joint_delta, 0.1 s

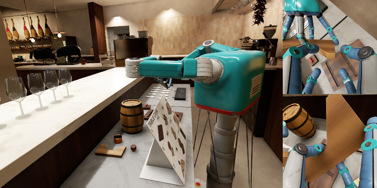R joints 100 48 -107 99 128 -8 127, 525 -15 262, 30 75 -59, 21 -65 -73, 30, tips 0 -21 122, 84 0 118, 0 22 122, -83 0 118. L joints 79 57 -66 116 -90 49 -70, 446 52 305, 21 -64 -73, -86 -49 18, 56, tips 0 35 123, 35 0 123, 0 -35 123, -35 0 123. Torso joints 504. Base. Camera -327 998 555, 71 -65 -28, -69 -73 -4

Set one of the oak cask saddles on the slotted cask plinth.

R499500501500500499499485t500528482i500500500m500462473r505500503 L491468489469489491475492t500495500i496500500m500504500r504500500 B500500500
